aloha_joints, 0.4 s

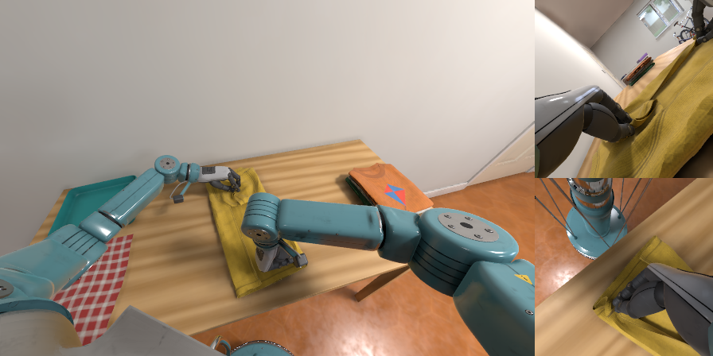R joints 81 -7 -98 91 67 -92 -32, 371 42 22, 47 -53 -71, -47 52 -71, 0, tips 13 42 124, 22 47 124, 2 49 126. L joints 26 43 -13 79 107 -58 -75, 541 284 22, 27 -42 -87, -47 73 -50, 0, tips 15 -39 125, 21 -52 126, 6 -50 125. Torso joints 252. Base. Head 20 46. Camera 166 27 527, 66 24 -72, 34 -94 0
[0.461, 0.744, -0.226, 1.385, 1.864, -1.015, -1.309, 0.00, 0.015, -0.039, 0.125, 0.021, -0.052, 0.126, 0.006, -0.050, 0.125, 1.408, -0.119, -1.711, 1.582, 1.162, -1.601, -0.560, 0.00, 0.013, 0.042, 0.124, 0.022, 0.047, 0.124, 0.002, 0.049, 0.126, 0.252, 0.000, 0.000, 0.000, 0.350, 0.799]

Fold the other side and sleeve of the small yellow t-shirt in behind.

[0.459, 0.762, -0.221, 1.409, 1.865, -1.017, -1.285, 0.00, 0.020, -0.078, 0.103, 0.018, -0.023, 0.111, 0.005, -0.038, 0.117, 1.376, -0.123, -1.660, 1.590, 1.130, -1.659, -0.569, 0.00, 0.020, 0.080, 0.103, 0.017, 0.023, 0.110, 0.006, 0.035, 0.118, 0.251, 0.000, 0.000, 0.000, 0.350, 0.799]
